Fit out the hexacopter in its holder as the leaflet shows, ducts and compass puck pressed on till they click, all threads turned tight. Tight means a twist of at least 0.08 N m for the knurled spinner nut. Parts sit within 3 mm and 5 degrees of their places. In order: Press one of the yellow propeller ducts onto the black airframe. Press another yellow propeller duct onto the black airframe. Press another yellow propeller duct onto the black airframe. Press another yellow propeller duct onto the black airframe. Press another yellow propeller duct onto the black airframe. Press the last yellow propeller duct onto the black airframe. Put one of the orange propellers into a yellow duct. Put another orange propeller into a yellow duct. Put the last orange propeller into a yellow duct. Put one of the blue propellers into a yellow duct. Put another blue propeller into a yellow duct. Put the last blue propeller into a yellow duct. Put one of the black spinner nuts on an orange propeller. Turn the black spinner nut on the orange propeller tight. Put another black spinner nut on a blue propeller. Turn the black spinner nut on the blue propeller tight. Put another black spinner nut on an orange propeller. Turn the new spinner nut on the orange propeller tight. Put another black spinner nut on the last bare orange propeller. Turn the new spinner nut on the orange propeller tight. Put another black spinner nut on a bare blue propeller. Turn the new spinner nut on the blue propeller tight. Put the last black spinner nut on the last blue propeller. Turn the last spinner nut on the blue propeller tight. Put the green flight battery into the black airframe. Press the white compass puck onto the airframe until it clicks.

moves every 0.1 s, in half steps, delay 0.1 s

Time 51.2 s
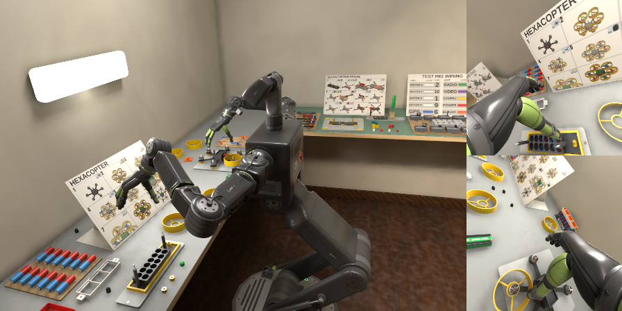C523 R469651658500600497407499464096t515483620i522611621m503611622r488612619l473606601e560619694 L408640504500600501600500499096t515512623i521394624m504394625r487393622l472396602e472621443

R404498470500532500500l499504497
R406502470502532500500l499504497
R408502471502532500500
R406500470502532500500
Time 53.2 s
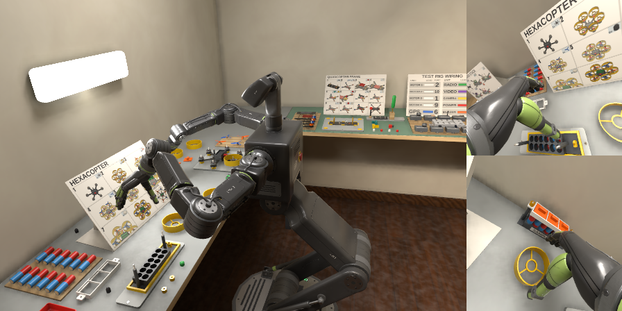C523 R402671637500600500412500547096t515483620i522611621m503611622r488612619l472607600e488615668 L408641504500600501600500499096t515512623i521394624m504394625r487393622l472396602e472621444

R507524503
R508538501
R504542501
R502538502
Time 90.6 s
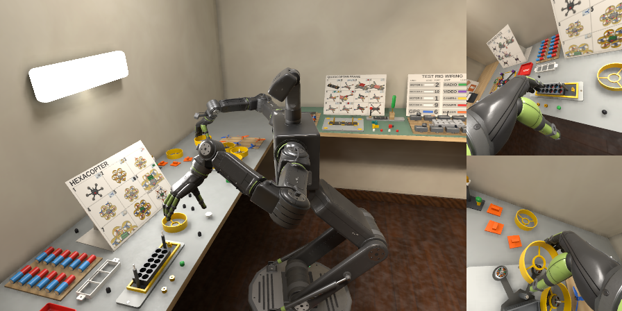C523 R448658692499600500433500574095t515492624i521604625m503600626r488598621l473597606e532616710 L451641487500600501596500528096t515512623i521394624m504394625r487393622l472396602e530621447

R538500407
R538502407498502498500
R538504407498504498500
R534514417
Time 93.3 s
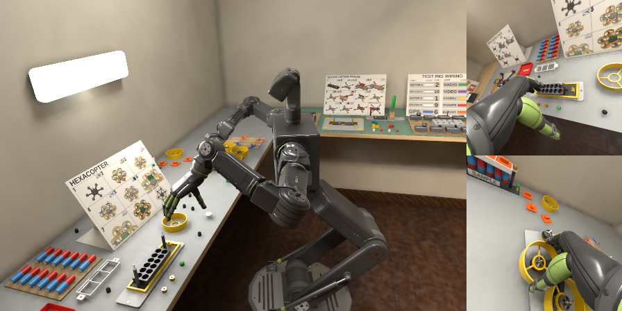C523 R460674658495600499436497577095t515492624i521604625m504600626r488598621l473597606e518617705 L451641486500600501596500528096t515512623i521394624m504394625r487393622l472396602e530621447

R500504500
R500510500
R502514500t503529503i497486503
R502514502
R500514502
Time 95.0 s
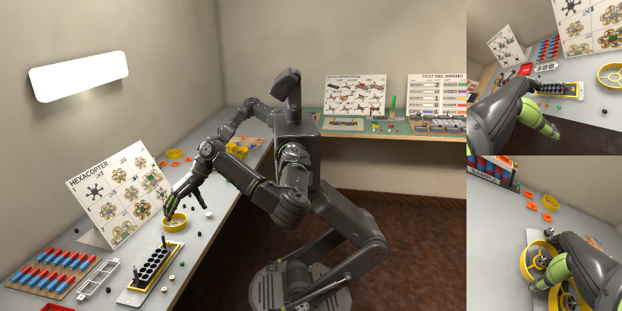C523 R460677658493600500437495577095t515493624i521605624m503601625r488598621l473597606e517618705 L451641486500600501596500528096t515512623i521394624m504394625r487393622l472396602e529620447

Rt500498500i500503499m500504500r500504500l500502499
Rt500497499i500505497m500505500r500506500l500504498
Rt500495497i500507495m500508498r500511498l500507496 L500498502
Rt500494497i500507495m501505499l500506496
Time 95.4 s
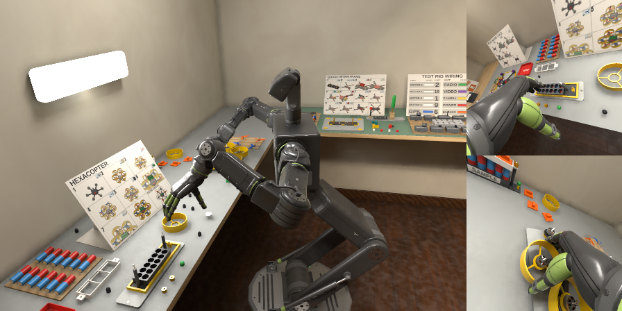C523 R460678658494600500436496577096t515489623i521609623m503605625r488602621l472600605e517618705 L451640486500600501596500528096t515512623i521394624m504394625r487393622l472396602e530620447

Rt500496498i500503497m501503499r500505499l500504497
Rt500499500i500497502
Rl499503498
hold
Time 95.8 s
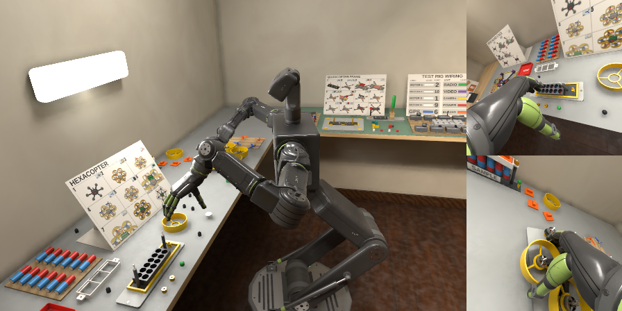C523 R460678658495600499436497577096t515484621i521613620m504610624r488610620l473603603e517618705 L451640487500600501596500528096t515512623i521394624m504394625r487393622l472396602e530620447

Rt500501500i500498501l499504497
hold
R502494502
R502474502l499503498
R500450500500498500500t500498499i500502499m500502499r500502499l499505496
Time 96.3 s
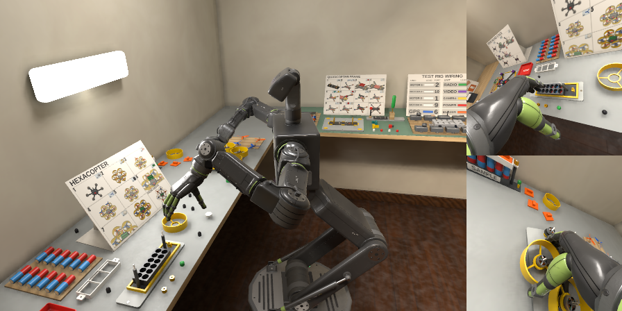C523 R460678659495600499436497577096t515485621i521609622m504610623r488610620l473604602e517618705 L451640487500600501596500528096t515512623i521394624m504394625r487393622l472396602e530620447

R500426492500488500500
R495410481502476498500r500501499
R491414462502468498500l499503498
R483426438502466500500e473460481
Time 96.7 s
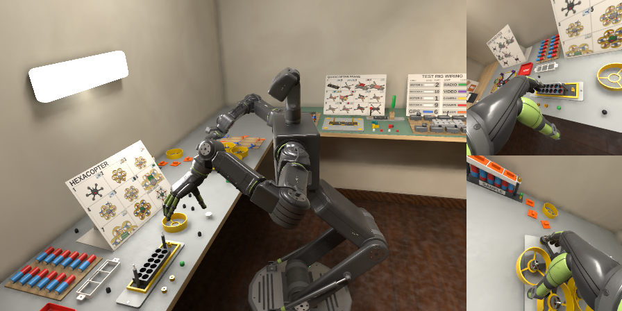C523 R460663657495600499430497571096t515483620i521611622m504612623r488612619l473605601e519613705 L451640487500600501596500528096t515512623i521394624m504394625r487393622l472396602e530620447

R479450419500464500500l499503498e455462467
R475472408500462498500e445470459
R473486403502462498500e438478452
R474496401500464500500l500503498e439484448
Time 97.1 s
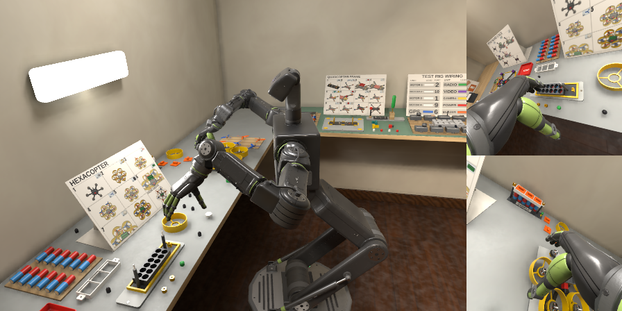C523 R455651639496600498413497549096t515483620i521611621m504612623r488612619l472606601e510605698 L451640486500600501596500528096t515512623i521394624m504394625r487393622l472396602e530620447

R474500401500464500500
R474498401500464500500
R474498401500462500500
R474500401500462500500e454494443
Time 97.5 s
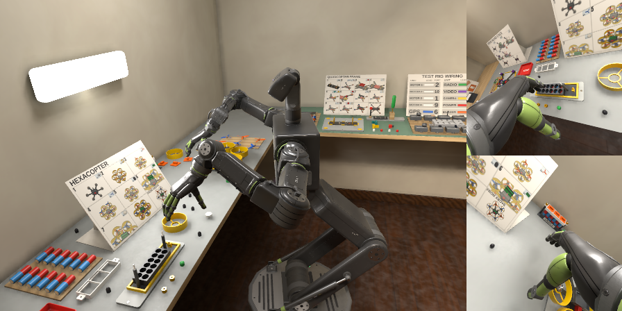C523 R449650617497600499403498523096t515483620i521611621m504612623r488612619l472609599e497603686 L451641486500600501596500528096t515512623i521394624m504394625r487393622l472396602e530620447

R476498402500464500500
R476498402500464500500
R474498401500462502500
R473498403500464502500e465504435
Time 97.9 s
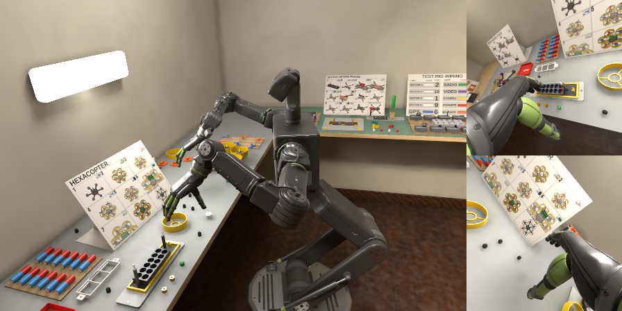C523 R442651591499600499401499490096t515483620i521611621m504612623r488612619l472609599e484603668 L451641486500600501596500528096t515512623i521394624m504394625r487393622l472396602e530620447

R475498404500464500500e469502429
R474498401500462500500e471508425
R474498401500464500500e475512426
R474498401500464500500e478514421
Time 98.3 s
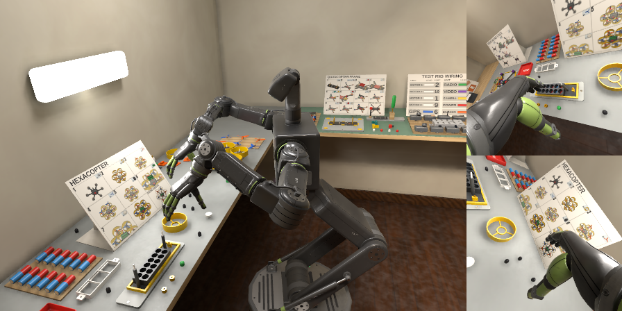C523 R437651572499600499406499466096t515483620i521611621m504612623r488612619l472609599e479603656 L451641486500600501596500528096t515512623i521394624m504394625r487393622l472396602e530620447

R473500403500464502500e481520417
R473506403500464502500e486524414
R475518408498464500500e490532413
R477536414498462500500e493544415
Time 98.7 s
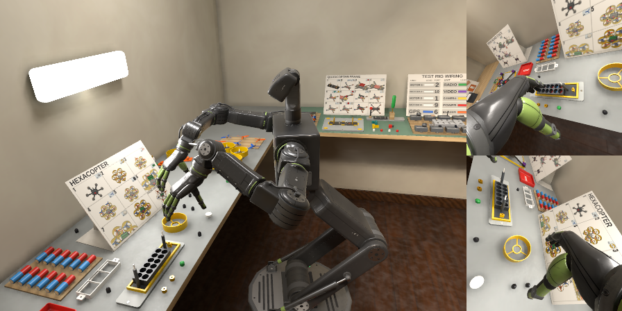C523 R431652549500600500419500441096t515483620i521611621m504612623r488612619l472609599e475607637 L451641486500600501596500528096t515512623i521394624m504394625r487393622l472396602e529620447

R482558436500464500500e497556430
R487572459500470502500e499558453
R495566483500480502500e500546478
R498548498e500530490
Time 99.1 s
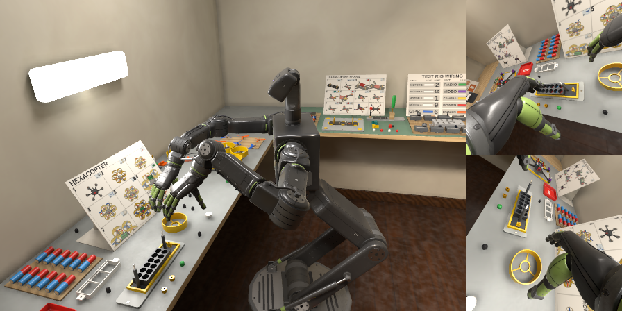C523 R427664534501600500438501422096t515483620i521611621m504612623r488612619l472609599e474618622 L451641486500600501596500528096t515512623i521394624m504394625r487393622l472396602e529620447

R502524502e499516494
R502504502e502504500
hold
R501498504500500500500
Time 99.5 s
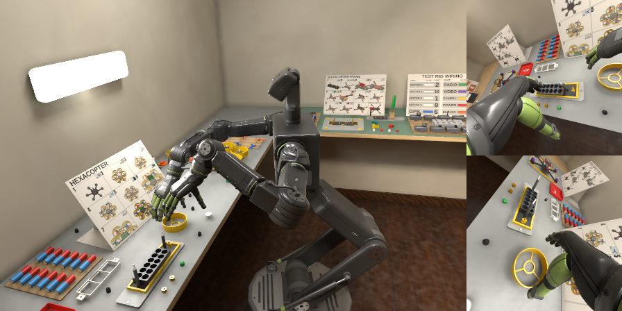C523 R426671533500600500441500419096t515483620i521611621m504612623r488612619l472609599e474622621 L451641486500600501596500528096t515512623i521394624m504394625r487393622l472396602e529620447

R502496502
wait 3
R504498503
hold
hold
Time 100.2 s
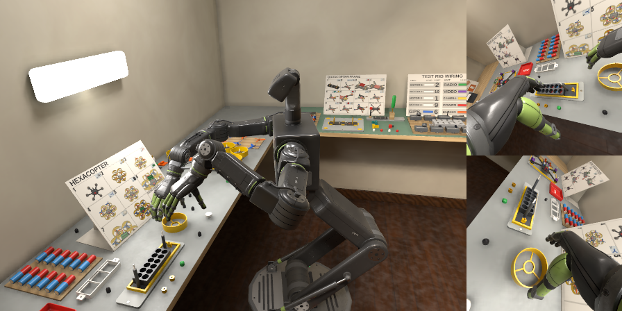C523 R426671533500600500441501419096t515483620i521611621m504612623r488612619l472609599e474622621 L451641486500600501596500528096t515512623i521394624m504394625r487393622l472396602e529620447

R504496503
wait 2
R505510505
R509526508
R509540506498498500500
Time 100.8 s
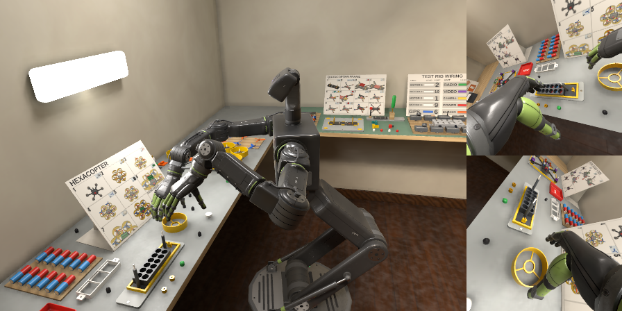C523 R427672534500600500441501419096t515483620i521611621m504612623r488612619l472609599e474622622 L451641486500600501596500528096t515512623i521394624m504394625r487393622l472396602e529620447

R506544503
R502540502
R502530502500500502500
hold
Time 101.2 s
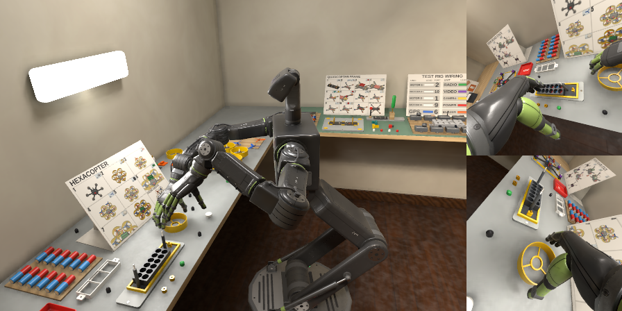C523 R428682534500600500442500419096t515483620i521611621m504612623r488612619l472609599e474629623 L451641486500600501596500528096t515512623i521394624m504394625r487393622l472396602e529620447

R502502502
hold
hold
Rt500503502i500494503m500495503r500495503l500492505
Rt500504503
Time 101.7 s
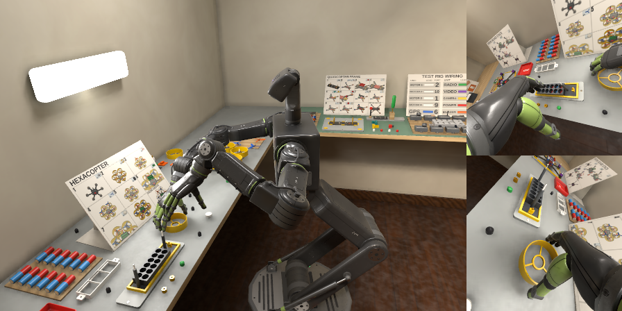C523 R427683534500600500442500419096t515483620i521611622m504612623r488612619l472609599e474629623 L451641486500600501596500528096t515512623i521394624m504394625r487393622l472396602e529620447

Ri500494503m500494502r500495502
Rt500505502i500496501m500494500r500494500l500499501
Rt500505502i500496501m500495500r500495500
Rt500501500i500501499m500495500r500495500
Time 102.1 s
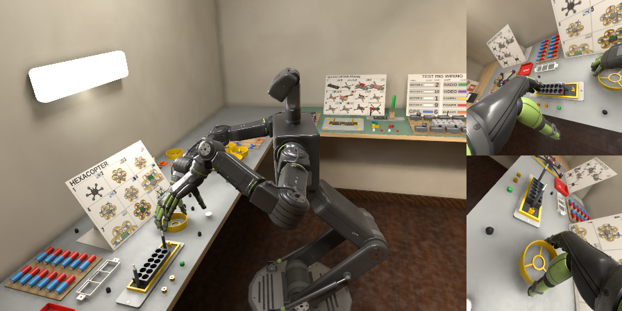C523 R427683534500600500442500419096t515486622i521604625m504605625r488605622l472602604e474629623 L451641486500600501596500528096t515512623i521394624m504394625r487393622l472396602e529620447

Rm500494500r500495500l500496502
Rm500495500r500495500l500496502
Rm500495500r500495500l500496502
Rm500495500r500495500l500495502
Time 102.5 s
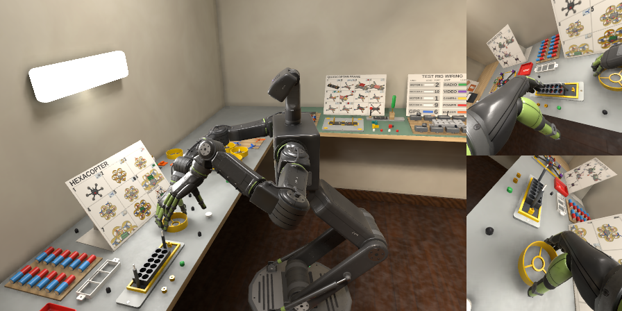C523 R427683534500600499442499419096t515485622i521603625m504598625r488598621l472597606e474629623 L451641486500600501596500528096t515512623i521394624m504394625r487393622l472396602e529620447

Rt500513503i500498500m500499500r500499500l500499500
Rt500525505i500492502m500496500l500501500
Rt501535504i500487503m500493500
Rt501537503i499485503m500490500
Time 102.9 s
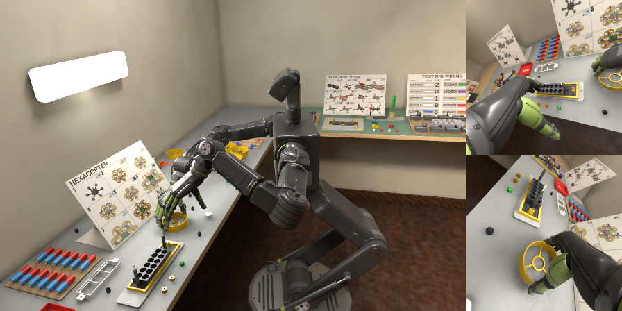C523 R428683534499600499442499419096t515489623i521602625m504597625r488595621l472595607e474629624 L451641486500600501596500528096t515512623i521394624m504394625r487393622l472396602e529620447

Rt501535503i499484503
Rm501489500
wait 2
R504478501
R504452503e498470498
R503424505e498454498 Le502500500
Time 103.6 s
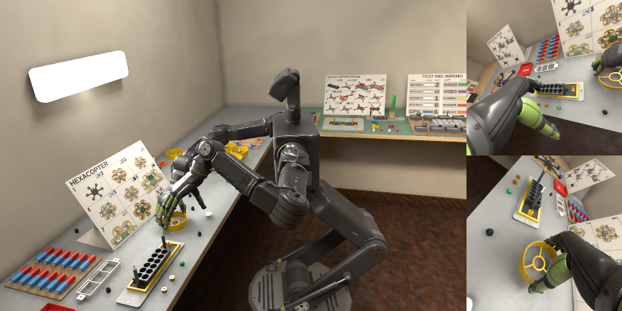C523 R428680534500600500442499419095t515490623i521602625m504597625r488595621l472596607e474628624 L451641486500600501596500528096t515512623i521394624m504394625r487393622l472396602e529620447

R502406509e501448504
R506402523
R506408542
R508428565
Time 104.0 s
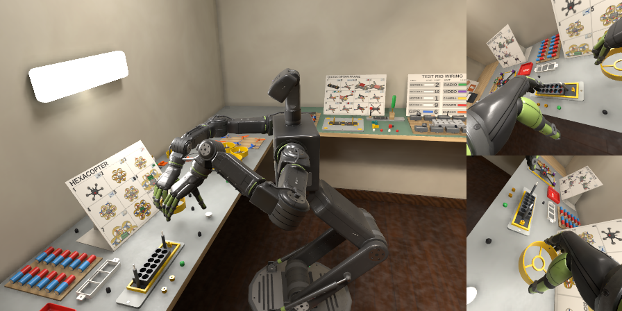C523 R428660538499600500442499419095t515490623i521602625m504597625r488595621l472596607e474618626 L451641486500600501596500528096t515512623i521394624m504394625r487393622l472396602e529621447

R511448583
R513468596e506484587
R514486600e512492590
R514494600e518504591
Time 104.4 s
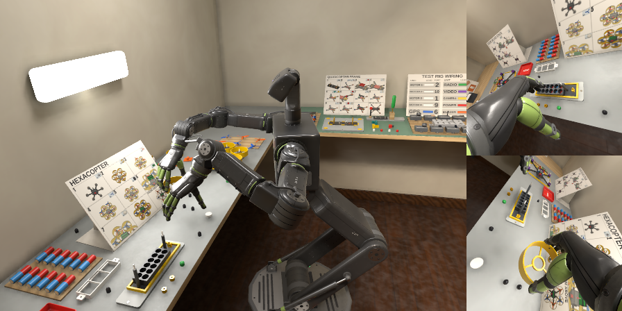C523 R430651556499600499442499419095t515490623i521602625m504597625r488595621l472596607e475612643 L451640487500600501596500528096t515512623i521394624m504394625r487393622l472396602e529620447

R513498602e522508588
R513498602e529508587
R513500602e534508582
R511498602
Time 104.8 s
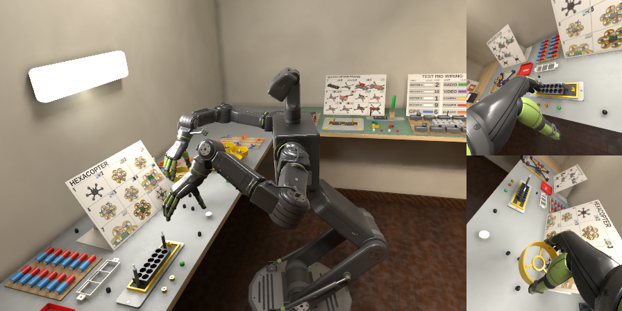C523 R432651579499600499442499419095t515490623i521602625m504597625r488595621l472596607e480614664 L451641486500600501596500528096t515512623i521394624m504394625r487393622l472396602e530620447

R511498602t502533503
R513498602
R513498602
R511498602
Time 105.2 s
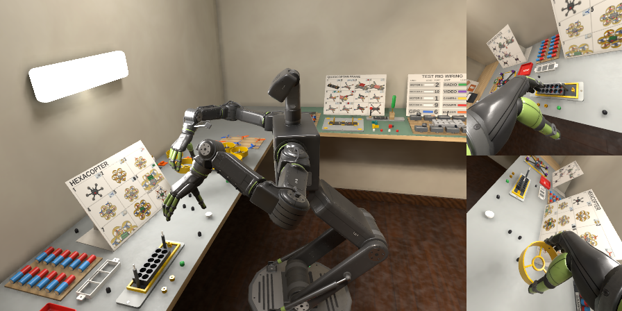C523 R435651601499600499442499419095t515490623i521602625m504597625r488595621l472596607e489617681 L451641486500600501596500528096t515512623i521394624m504394625r487393622l472396602e529621447

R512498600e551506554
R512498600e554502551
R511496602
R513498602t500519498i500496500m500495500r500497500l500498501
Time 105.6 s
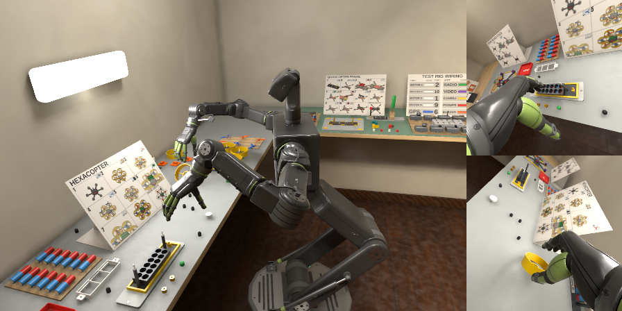C523 R437650627499600499442499419051t517520627i520584629m505587625r488595621l472596607e504619697 L451641486500600501596500528096t515512623i521394624m504394625r487393622l472396602e530621447

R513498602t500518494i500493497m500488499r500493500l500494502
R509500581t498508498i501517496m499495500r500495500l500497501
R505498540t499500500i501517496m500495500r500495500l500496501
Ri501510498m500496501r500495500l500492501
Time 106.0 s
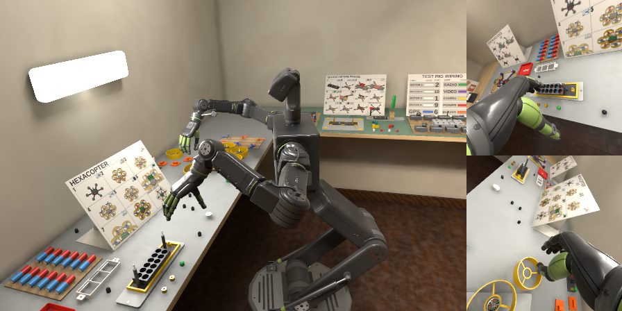C523 R439651643499600499442499419036t515533623i521589627m504580625r488590621l472591608e512621702 L451640487500600501596500528096t515512623i521394624m504394625r487393622l472396602e530621447

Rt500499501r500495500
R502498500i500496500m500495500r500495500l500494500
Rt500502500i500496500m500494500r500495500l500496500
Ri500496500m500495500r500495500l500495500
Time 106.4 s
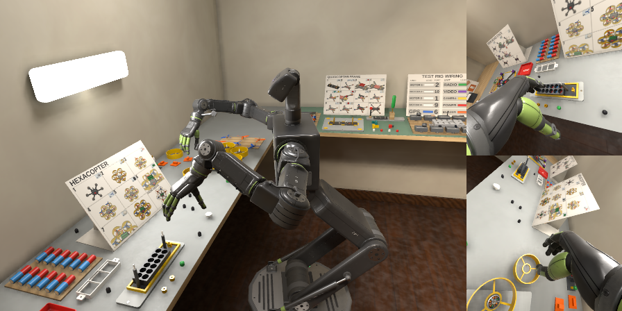C523 R439651643499600500442499419037t515531625i521592626m504574625r488583621l472582609e513621702 L451641486500600501596500528096t515512623i521394624m504394625r487393622l472396602e530621447

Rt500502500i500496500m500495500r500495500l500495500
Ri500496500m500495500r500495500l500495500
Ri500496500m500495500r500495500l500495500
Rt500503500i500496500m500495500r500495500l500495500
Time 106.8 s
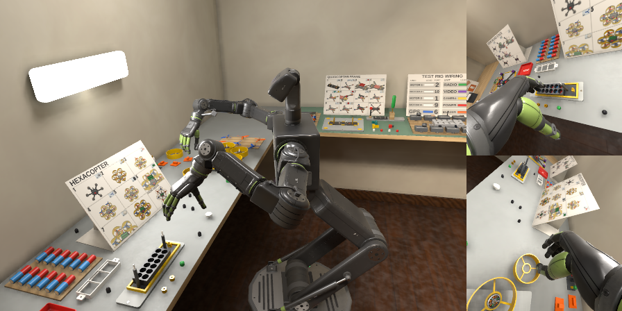C523 R439650643499600500442499419029t515533624i521586626m504567626r488577621l472576609e513621703 L451641487500600501596500528096t515512623i521394624m504394625r487393622l472396602e530621447

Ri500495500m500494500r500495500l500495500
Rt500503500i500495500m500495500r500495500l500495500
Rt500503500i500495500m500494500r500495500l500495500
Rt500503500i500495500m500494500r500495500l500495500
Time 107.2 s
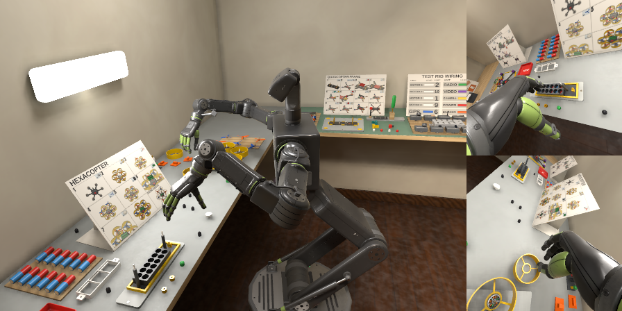C523 R439650643499600500442499419018t515536625i521580626m504560626r488569621l472568609e513621703 L451641487500600501596500528096t515512623i521394624m504394625r487393622l472396602e530621447

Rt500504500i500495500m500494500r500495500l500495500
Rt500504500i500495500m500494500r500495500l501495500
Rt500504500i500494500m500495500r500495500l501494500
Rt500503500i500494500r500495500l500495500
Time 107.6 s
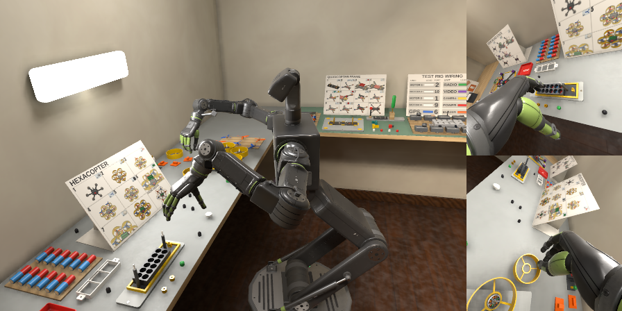C523 R439650643499600500442499419008t515540625i521574626m504553626r488564622l472563609e513621703 L451641487500600501596500528096t515512623i521394624m504394625r487393622l472396602e530621447

Ri500494500r500495500l500495500
R500498500t499490500i500493500m500513500r500503500l500507500
R496496501500504500500t499476500i500507500m500520500r500516500l500514500
R494498501500510500500t500466500i500521500m500531500r500523500l500525501
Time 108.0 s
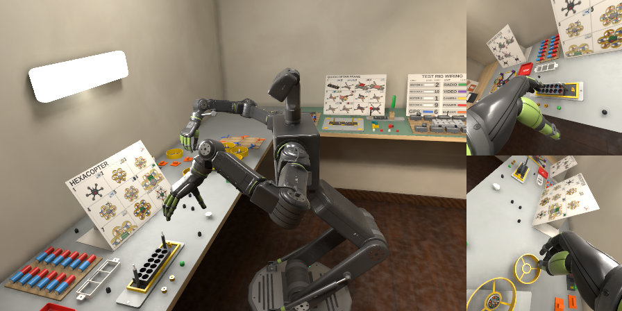C523 R438650643499600500441499419018t515532625i521568626m504562626r488566622l472566610e512621702 L451641487500600501596500528096t515512623i521394624m504394625r487393622l472396602e530621447

R494504501500522500500t500462499i500532499m500532500r500530501l498532497
R494512501500532500500t500464496i500534495m500538497r500537497l499531491
R494514501498536502500t500475495i500523495m500528496r500525497l501519491
R496516501498536502500r500515496l502510494
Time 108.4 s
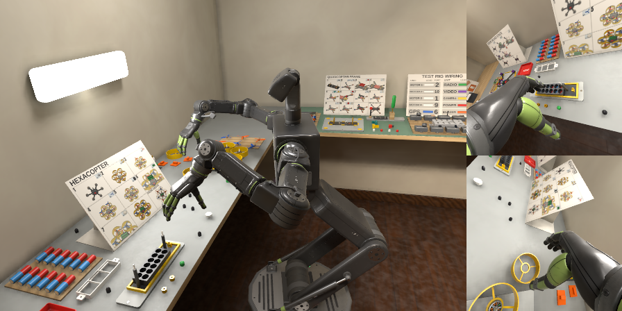C523 R437652643500600500427500431096t515491623i521604623m504602625r488604621l471599605e513621703 L451641487500600501596500528096t515512623i521394624m504394625r487393622l472396602e530621447

R496518501500536500500t500495498
R496516501500536500500l500505497
R496514501500536500500
R496516501500538500500l499504497
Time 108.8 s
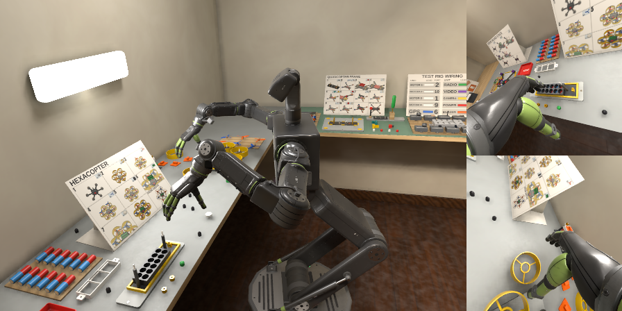C523 R435657644499600500410499457096t515483620i521611621m504611622r488612619l473606601e514622703 L451641487500600501596500528096t515512623i521394624m504394625r487393622l472396602e530621447

R496518499500538500500l499503498
R498518502500536500500l499503498e491496494
R498516502500536500500
R498514500500536500500
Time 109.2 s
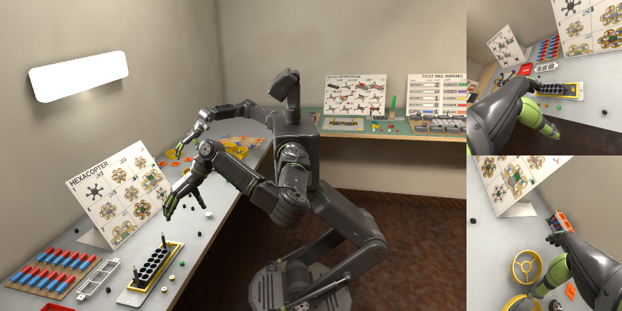C523 R434661644499600500402499481096t515483620i521611621m504611622r488612619l472608600e513622703 L451641487500600501596500528096t515512623i521394624m504394625r487393622l472396602e530621447

R498516500500536500500
R500518502500538500500
R500518502500538500500
R500520502500532500500
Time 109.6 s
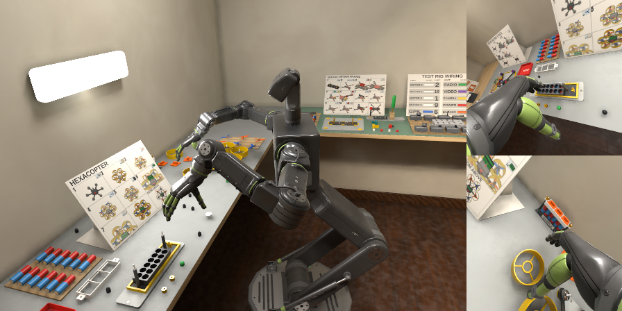C523 R433665644500600500401500513096t515483620i521611621m504611622r488612619l472609599e508623699 L451641487500600501596500528096t515512623i521394624m504394625r487393622l472396602e529621447

R500526500500520500500
R502530500500510500500
R502518500
hold
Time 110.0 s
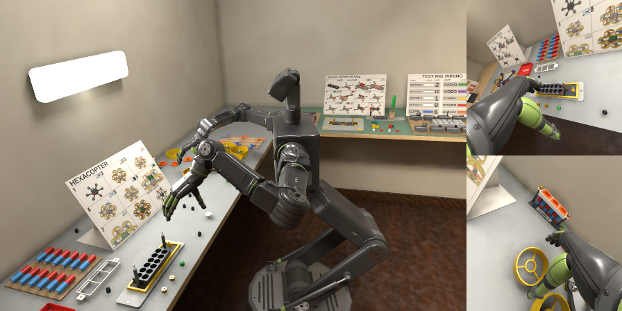C523 R433671644500600500403500523096t515483620i521611621m504611622r488612619l472609599e506625698 L451641486500600501596500528096t515512623i521394624m504394625r487393622l472396602e529621447

hold
R502500502
R504512503
R503528505e504504503
R504540503498500500500
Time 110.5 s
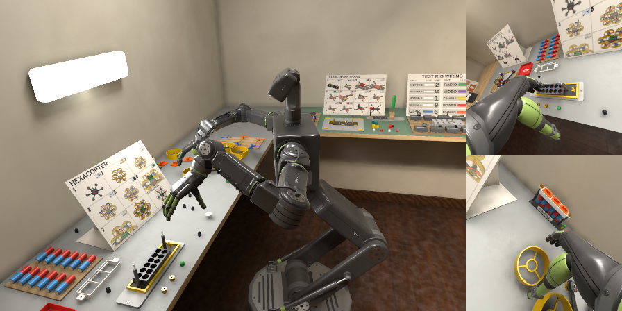C523 R434674644500600500403500523096t515483620i521611621m504611622r488612619l472609599e506626698 L451641486500600501596500528096t515512623i521394624m504394625r487393622l472396602e530621447

R502542502498500500500
R502538502
R502528500
R502514500
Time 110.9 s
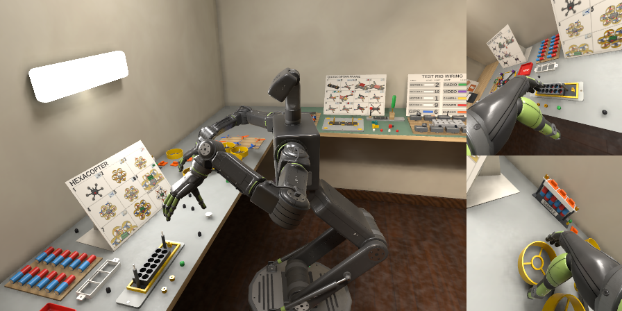C523 R434682644500600500403500523096t515483620i521611621m504611622r488612619l472609599e507628698 L451641487500600501596500528096t515512623i521394624m504394625r487393622l472396602e530621447

hold
R502498500
hold
Rt500504502i500496503m500495503r500496503l500493505
Rt500505503
Ri500494503m500495502r500495502
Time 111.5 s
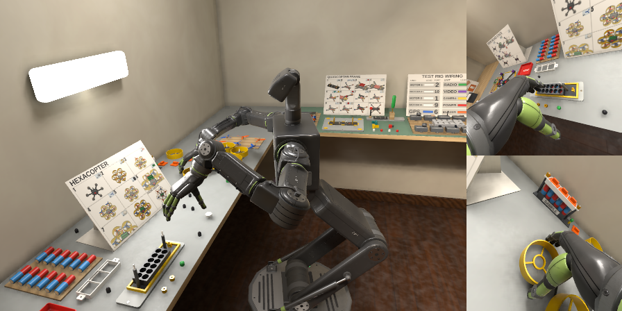C523 R434683644500600500403500523096t515484621i521609623m504609624r488610620l472604602e507629698 L451641486500600501596500528096t515512623i521394624m504394625r487393622l472396602e530621447

Rt500505502i500494502m500495501r500493501l500496502
Rt500504501m500495500l500495502
Rt500499500i500501500m500495500r500495500l500495502
Rm500495500r500495500l500495502
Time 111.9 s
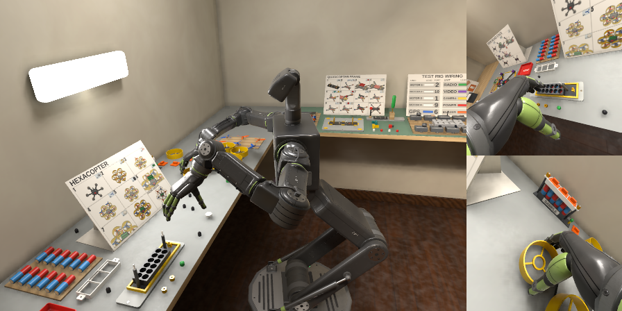C523 R434683644500600500403500523096t515488623i521604625m504603625r488603622l473596607e507629698 L451641486500600501596500528096t515512623i521394624m504394625r487393622l472396602e530621447

Ri500502499m500495500r500495500l499494501
Rt500501500m500499500r500498500l499503499
Rt500513503i500495501m500498500l499510496
Rt500525505i499489504m500496501
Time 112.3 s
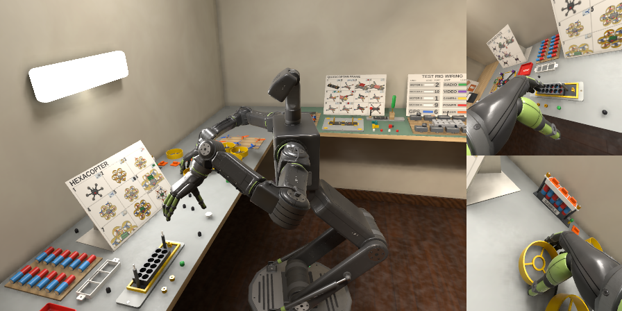C523 R434683644500600500403500523096t515486622i521606624m504599625r488598622l473587610e507629698 L451641487500600501596500528096t515512623i521394624m504394625r487393622l472396602e530621447

Rt500530504i499485504m500491501
Rt500526503m500488500
Rt500528503i500480504m500482499r500496500l500499500
hold
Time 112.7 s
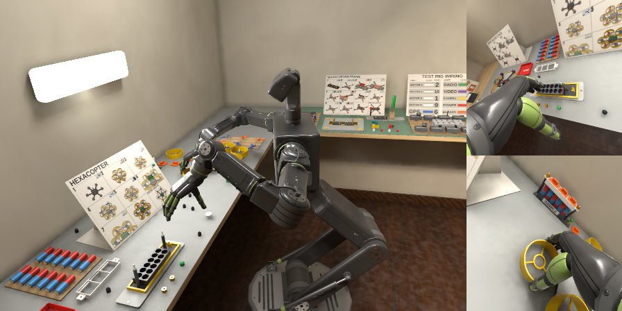C523 R434683644500600500403500523095t515494625i521605624m504602625r488598622l472596607e507629698 L451641486500600501596500528096t515512623i521394624m504394625r487393622l472396602e530621447

hold
R502478500t500531503i500483504m500484500r500496500
R502456502
R503432507500496500500
